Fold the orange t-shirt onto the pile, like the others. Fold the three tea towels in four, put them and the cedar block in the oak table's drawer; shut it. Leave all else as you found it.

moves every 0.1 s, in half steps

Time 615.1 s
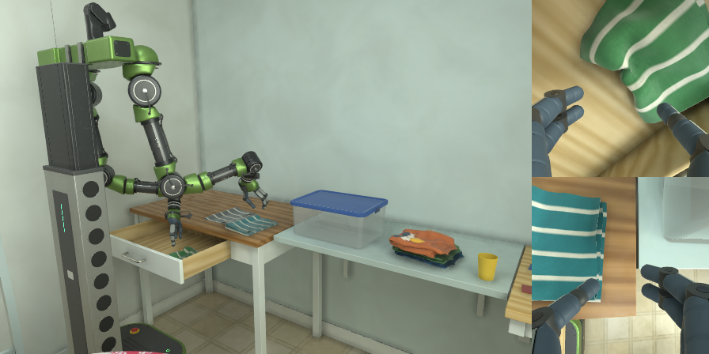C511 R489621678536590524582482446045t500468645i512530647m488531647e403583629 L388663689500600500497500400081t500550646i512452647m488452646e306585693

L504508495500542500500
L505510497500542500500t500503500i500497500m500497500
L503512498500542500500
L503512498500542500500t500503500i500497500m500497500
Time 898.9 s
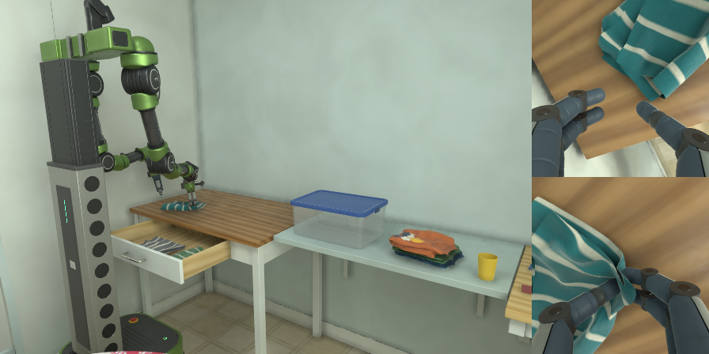C511 R391645781504599512535510407000t500492641i512510644m488509644e381568677 L342629800510596526533521408034t500526646i512475647m488475647e293573724

R507506484505536504500
R508506486503536505500
R507506484504536507500
R506508487504534507500
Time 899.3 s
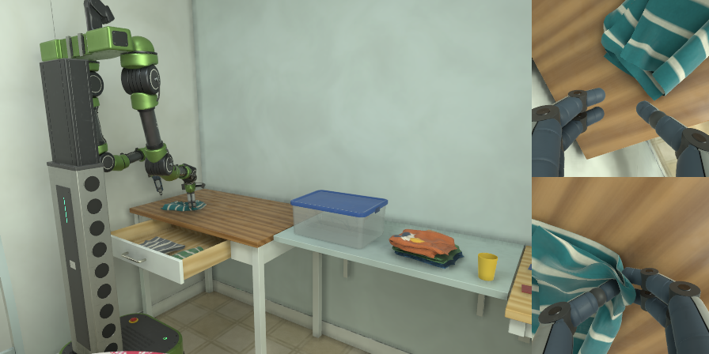C511 R392647779503599513515512402000t500492641i512510644m488509644e380569673 L342629800510596526533521408034t500526646i512475647m488475647e293573724

R503506489503524505500
hold
hold
R501498497
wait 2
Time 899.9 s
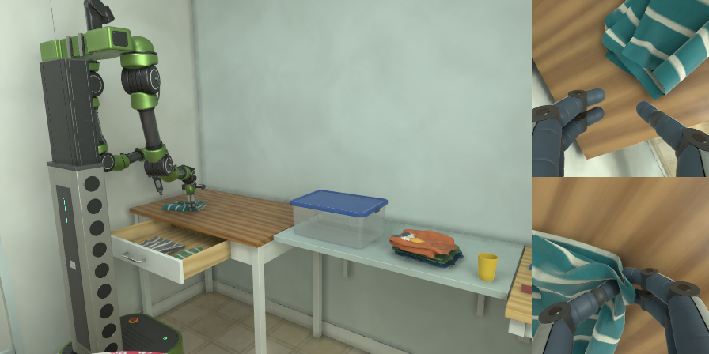C511 R393647778502599514507514401000t500492641i512510644m488509644e379570671 L342629800510596526533521408034t500526646i512475647m488475647e293573724

R500502496t500513494i500488496m500489496
R500504493t500503499i500497499m500498499
R500504493t500490503i500507502m500509502
R500504493t500488504i500509502m500511502
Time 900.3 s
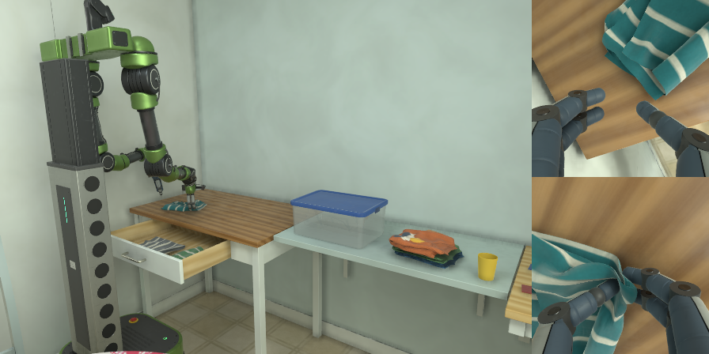C511 R393648778502599514507514401002t500491642i512511644m488510644e379570671 L342629800510596526533521408034t500526646i512475647m488475647e293573724

R500502493t500481504i500516502m500516502
R499500491t500491503i500508502m500508502
R500496493t500491501i500509501m500509501
R500492493t500496500i500504500m500504500
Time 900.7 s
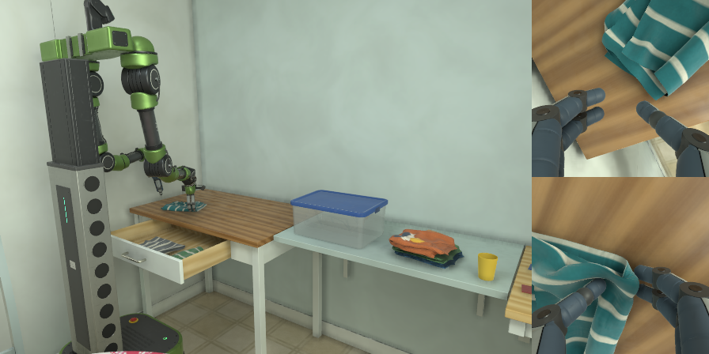C511 R393648777503599514507514401033t500474646i512524647m488524647e379570670 L342629800510596526533521408034t500526646i512475647m488475647e293573724

R500484496t500494500i500506500m500506500
R501474497
R499460498499496498500t500498500
R499450498499492498500
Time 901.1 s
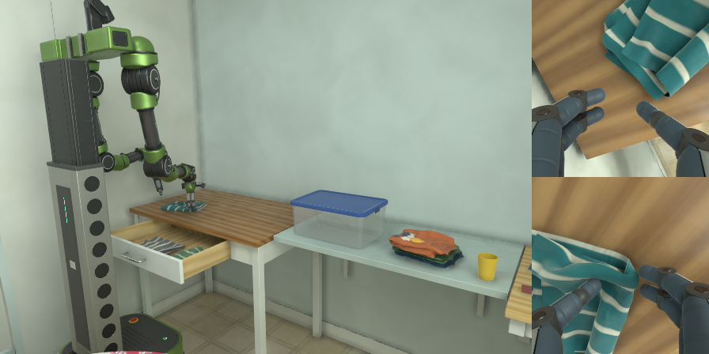C511 R393644777503599514508513401041t500470646i512529647m488529647e379570669 L342629800510596526533521408034t500526646i512475647m488475647e293573724

R499446498501488497500
R501450497501484497500i500499500m500499500
R503458501500478496500
R507466503501472495500t500501500
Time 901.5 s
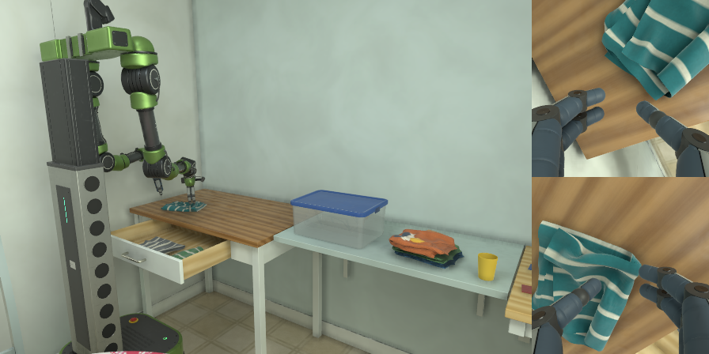C511 R393636777503599514518513403041t500470646i512528647m488528647e379571667 L342629800510596526533521408034t500526646i512475647m488475647e293573724

R515470510501466495500
R522474513503464493500t500502500i500499500
R527476519502464492500t500501500m500499500
R529480522502464492500t500501500
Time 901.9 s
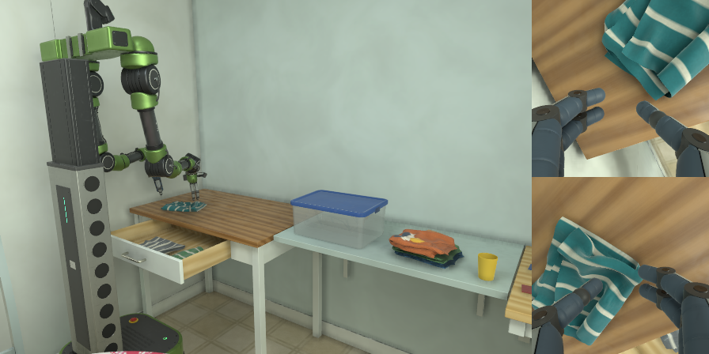C511 R397632779505599516538513408039t500472646i512527647m488528647e380570670 L342629800510596526533521408034t500526646i512475647m488475647e293573724

R534480526502464492500i500499500m500499500
R534484526500464493500t500501500
R535486528500464493500i500499500m500499500
R530490526500464493500t500501500
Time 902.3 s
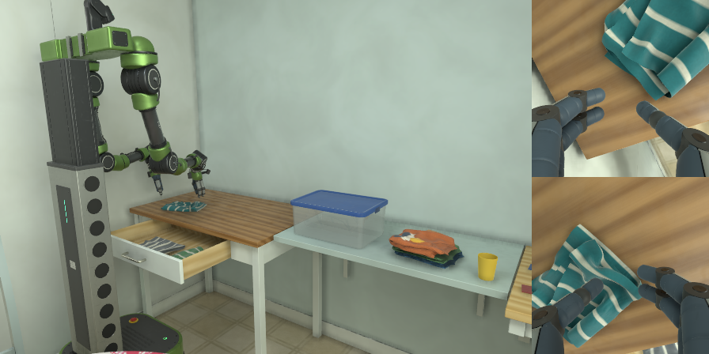C511 R402630783505598517554512417037t500472646i512527647m488527647e384568676 L342629800510596526533521408034t500526646i512475647m488475647e293573724

R527494526502466492500t500501500i500499500m500498500
R523496523502468492500m500499500
R523498523502470492500t500505498i500496499m500497499
R521500523500470493500t500501500i500499500m500500501
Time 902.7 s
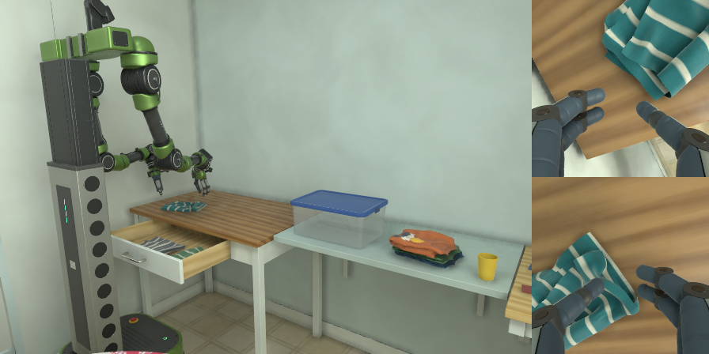C511 R406629788507598519571509430033t500475645i512525646m488525646e387565683 L342629800510596526533521408034t500526646i512475647m488475647e293573724

R522498524500470493500t500505499i500497499m500497499
R522498524502470492500t500500501i500499500m500499500
R521498523502472492500t500505499i500496499m500496499
R519500524502472492500t500499500i500501500m500501500
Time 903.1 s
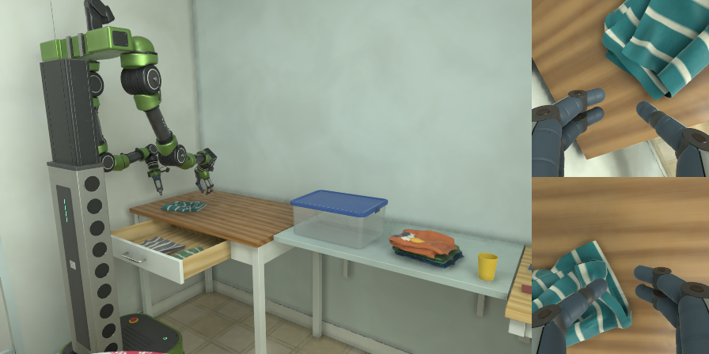C511 R410629793508597521582506443028t500478645i512522646m488523646e391562690 L342629800510596526533521408034t500526646i512475647m488475647e293573724

R519500524501472490500t500499500i500500501m500500501
R518500522499472491500i500501501
R512500516500480493500
R505498509501488497500m500499500
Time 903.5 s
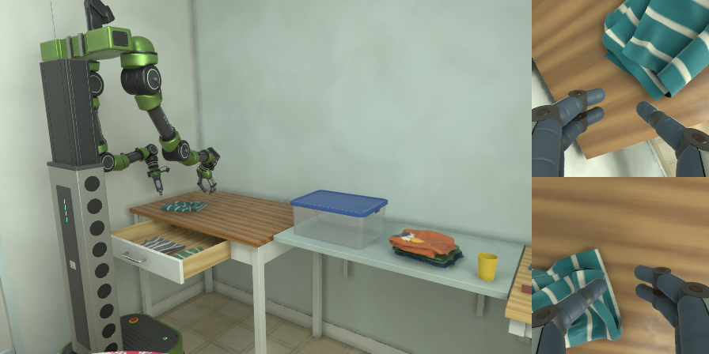C511 R413630796509597522589502455030t500476645i512523647m488524647e394557696 L342629800510596526533521408034t500526646i512475647m488475647e293573724

hold
hold
R500498496
hold
R512494493 L503498498503506501500
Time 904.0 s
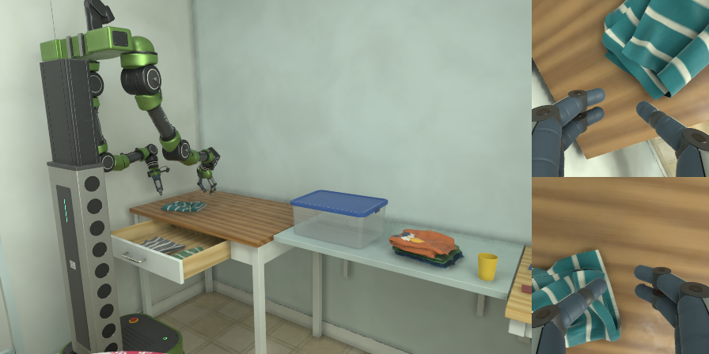C511 R413630797509597523590502456030t500476645i512523647m488523647e394557697 L342629800510596526533521408034t500526646i512475647m488475647e293573724

R533486485501500497500 L511494498507518500500
R553478475501498497500 L516492500513528502500t500499500m500501500
R563474469502498496500 L521490499515534502500
R566474470502496496500i500499500 L522490498515536502500i500501500
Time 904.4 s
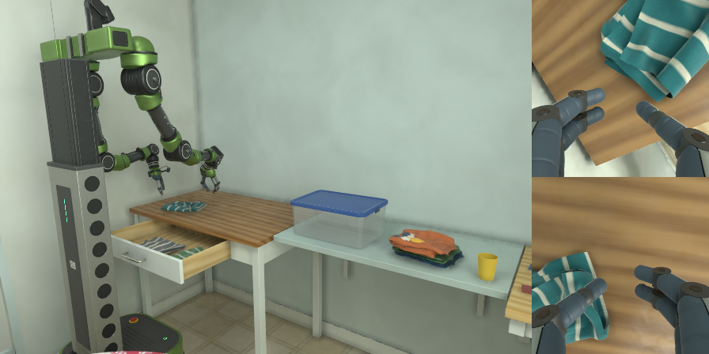C511 R419627794510597523590501457030t500476645i512523647m488523647e396557695 L344628800513595529522526406033t500526646i512475647m488475647e293573724

R562476472 L524488497515538502500
R559480474501498497500 L524490497514538501500t500499500
R556482476500498496500 L525490499514538501500
R554484477501498495500m500499500 L525492499515536502500
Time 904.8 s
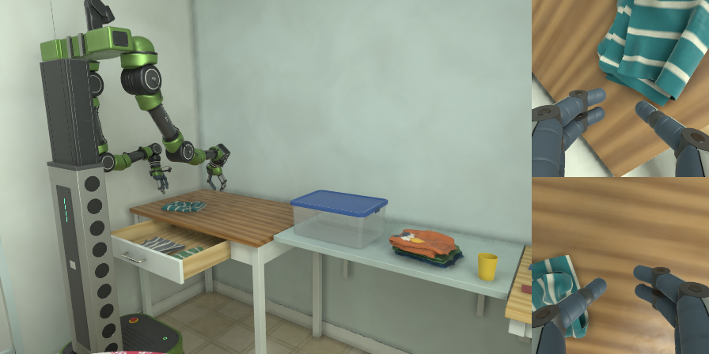C511 R430624790511596524591500458030t500476645i512523647m488523647e399558693 L348627800519592534501534406032t500525646i512476647m488476647e293573724

R552486478 L527492498515536502500
R550488479503498498500 L528494497515536502500i500501500m500501500
R548488478502498499500 L528494497515536502500
R544490481502498499500t500501500 L529494499514538503500
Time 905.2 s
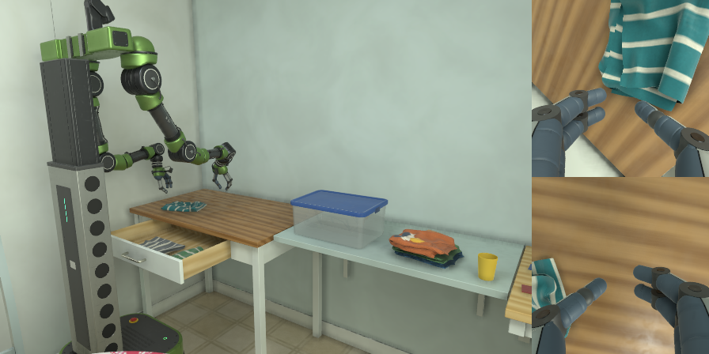C511 R438622786513596526591499459029t500476645i512522647m488522647e402557691 L353626801525589537481542411031t500525646i512477647m488476647e294573724

R541492483 L531494500512538509500
R534494487502498499500 L533494501512538512500t500499500m500501500
L535496500511538514500
R509498495 L537496499511538514500
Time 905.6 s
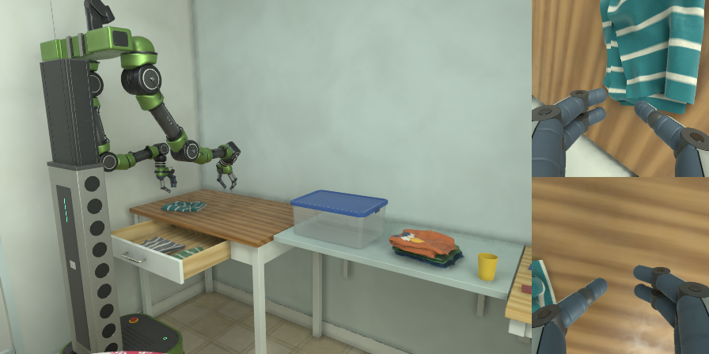C511 R444621784513596527592499460028t500477645i512522647m488522647e405557691 L359625801528588538461546421030t500524646i512477647m488477646e296572726

L538496498509540515500
L540496497509540515500t500499500i500501500
L541496499509540515500
L541496499511538514500
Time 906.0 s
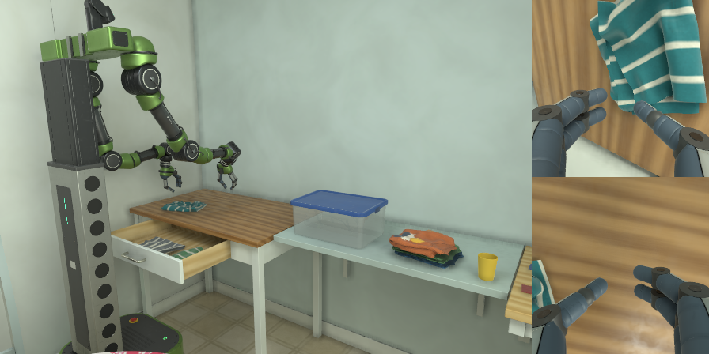C511 R444621784513596527592499460028t500477645i512522647m488522647e405557691 L365625801529589536440546435029t500523646i512477647m488477646e301571729

L541496499511538514500
L543496498511538514500i500501500m500501500
L543496498511540514500
L542496496511540514500
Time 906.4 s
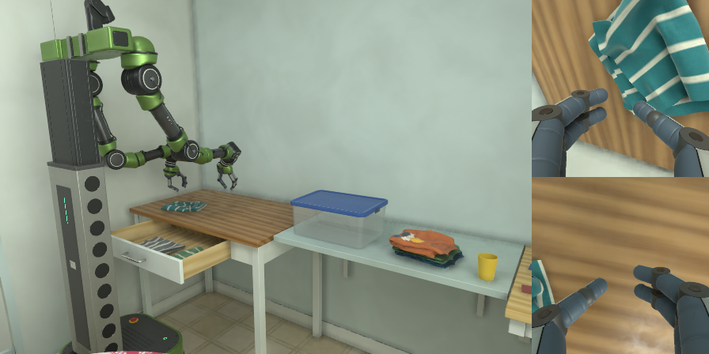C511 R444621784513596527592499460028t500477645i512522647m488522647e405557691 L372624801529589535424544452028t500523646i512478647m488478646e306570731

L542496496511538514500
L539498495509538515500t500499500m500501500
L540498497509538515500
L538498498509538515500
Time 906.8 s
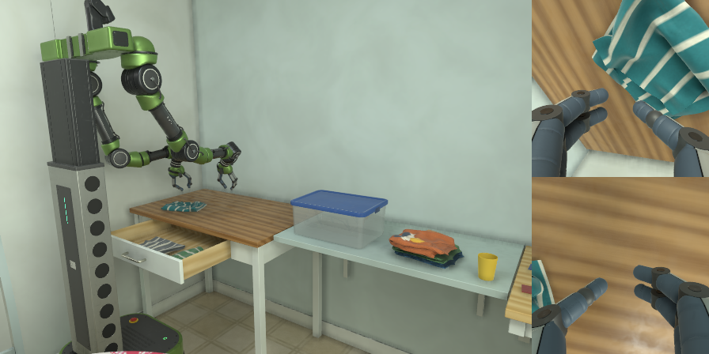C511 R444621784513596527592499460028t500477645i512522647m488522647e405557691 L379624800529590534413539471027t500523645i512479647m488479646e311569733

L537498496506538515500
L537498496502538515500
L536500495499536514500
L537500496499536514500i500501500
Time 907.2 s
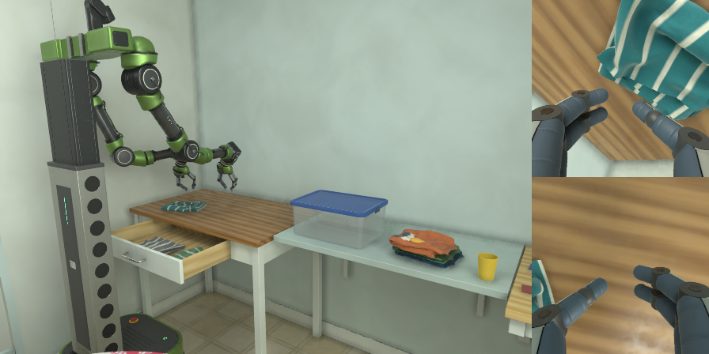C511 R444621784513596527592499460028t500477645i512522647m488522647e405557691 L386624800528591529405531494026t500522645i512479647m488479646e316567735

L535502496499536514500
L535502496500536516500
L534502494500536516500
L535502493500536516500
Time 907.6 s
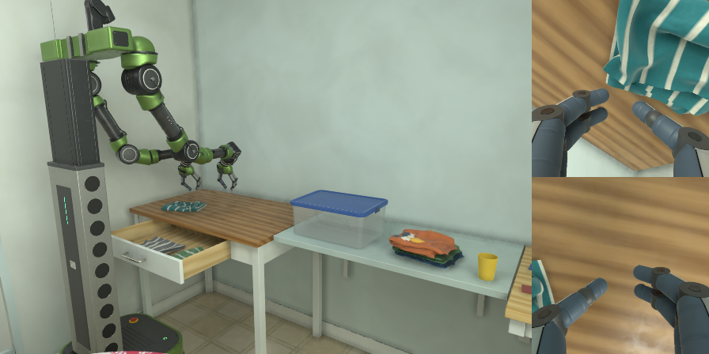C511 R444621784513596527592499460028t500477645i512522647m488522647e405557691 L392625799525594523403522514026t500522645i512479647m488479646e322564737

L535504493499536514500
L534506494499536514500t500499500m500501500
L534506494499536514500
L534506494500536516500
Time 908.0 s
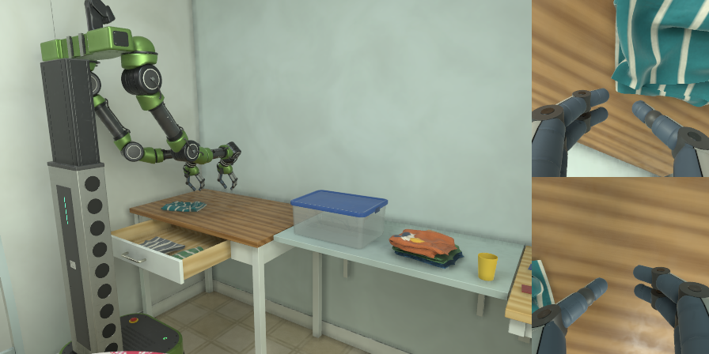C511 R445621784513596527592499460028t500477645i512522647m488522647e405557691 L398626798521596518407514533025t500521645i512479647m488480646e328561738

L535506493500536516500
L526504494500530512500
L516502495500520507500
hold
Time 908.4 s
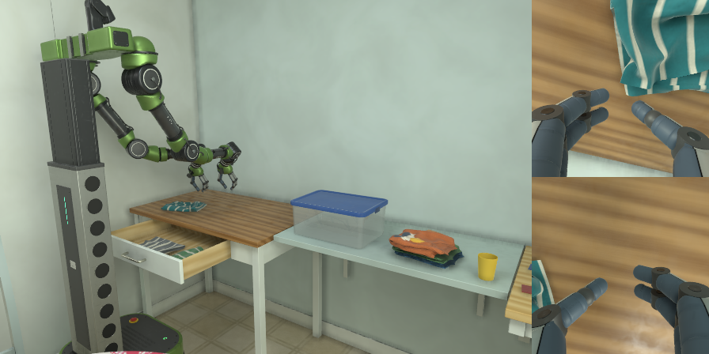C511 R445621784513596527592499460028t500477645i512522647m488522647e405557691 L403627797516598515413507549024t500521645i512479647m488480646e333558739

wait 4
R497498499
hold
hold
R497502499 L497504499
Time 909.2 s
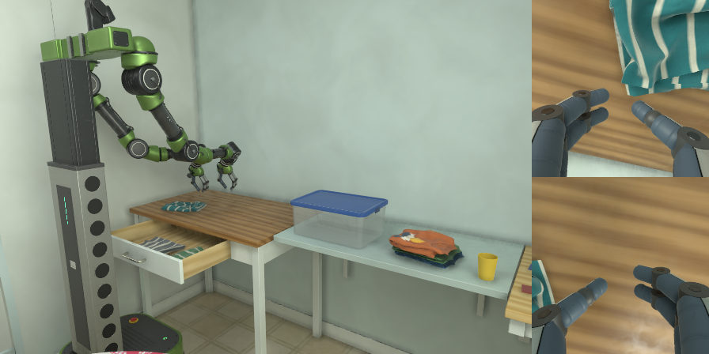C511 R444621784513596527592499460028t500477645i512522647m488522647e405557691 L403627797516598514414507550024t500521645i512479647m488480646e333558739

R497514499e503514505 L497516499e504514502
R497534499e503530505 L497534499e504532502
R497552499e503546505 L497552499e504546502
R500562500e504550507 L497562499e505550504
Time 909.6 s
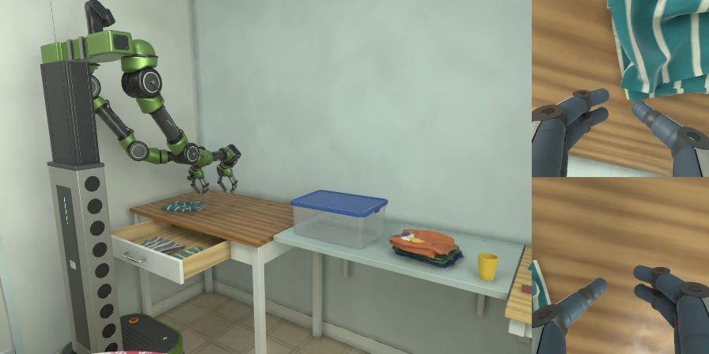C511 R444625784513596527592499460028t500477645i512522647m488522647e405561691 L403631797516598515414507550024t500521645i512479647m488480646e333562740

R500560500e503550505 L500562500e505550504
R499554498e503552505 L500554500e504552502
R497538499e501552502 L499538498e501552502
R496522498
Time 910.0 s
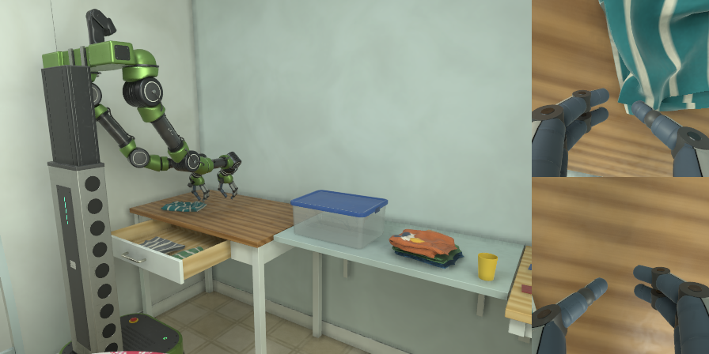C511 R444635784513596527592499460028t500477645i512522647m488522647e405570691 L403642797516598514414507550024t500521645i512479647m488480646e334571740

hold
L497500499
R499498498
hold
hold
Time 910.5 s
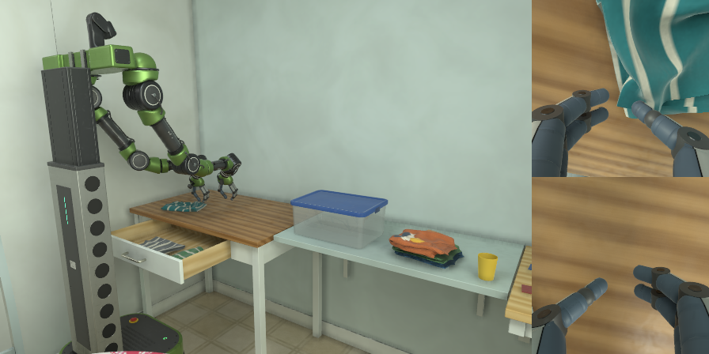C511 R444636784513596527592499460028t500477645i512522647m488522647e405572691 L403643797516598515414507550024t500521645i512479647m488480646e333573740

L500508500
L501516502
L501520502
L501520502
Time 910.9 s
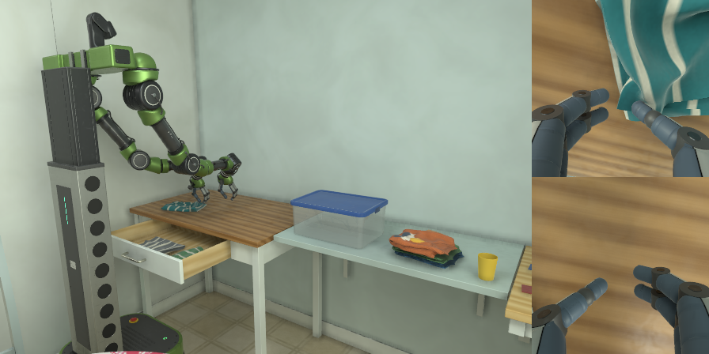C511 R444636784513596527592499460028t500477645i512522647m488522647e405572691 L403645798516598514414507550024t500521645i512479647m488480646e334573740

L501518502
L501518502
L500514500
L497514499
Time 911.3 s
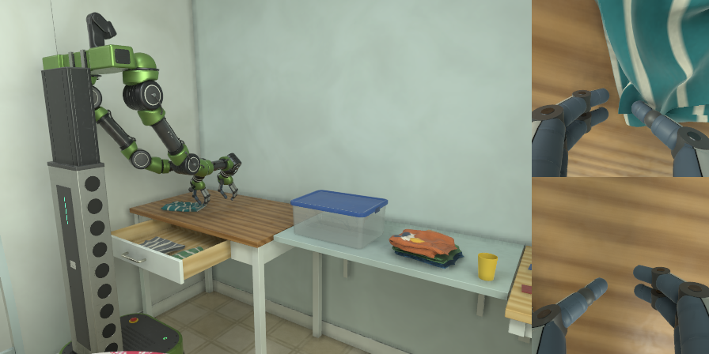C511 R444636784513596527592499460028t500477645i512522647m488522647e405572691 L403648798516598514414507550024t500521645i512479647m488480646e335572741

L497510499
L497510499t500498500i500503500m500502500
Lt500494498i500505499m500504499
Lt500497500i500503500m500503500
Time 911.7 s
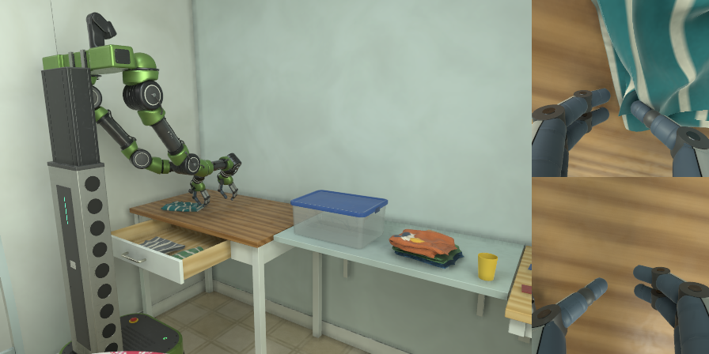C511 R444636784513596527592499460028t500477645i512522647m488522647e405572691 L403650798516598514414507550021t500519645i512481646m488481646e336572741

L496500500t500496499i500503499m500503499
Lt500490497i500508498m500508498
Lt500500501i500501500m500500501
L496498500t500495498i500505499m500504499
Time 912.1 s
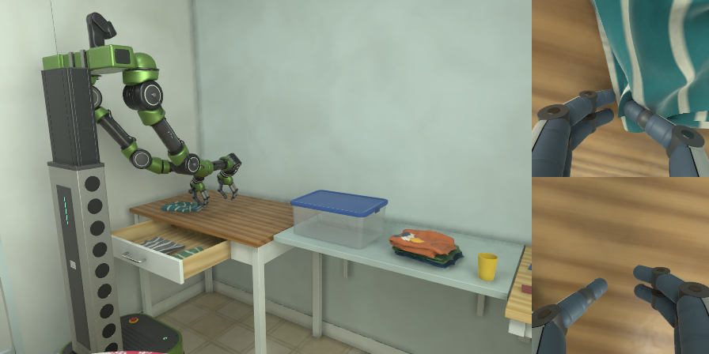C511 R444636784513596527592499460028t500477645i512522647m488522647e405572691 L403650798516598514414507550008t500512643i512487645m488487645e336572741

L494498501t500502502i500500501m500500501
Lt500498500i500501500m500502500
L492498502t500492497i500506498m500507498
Lt500497501i500503501m500503501
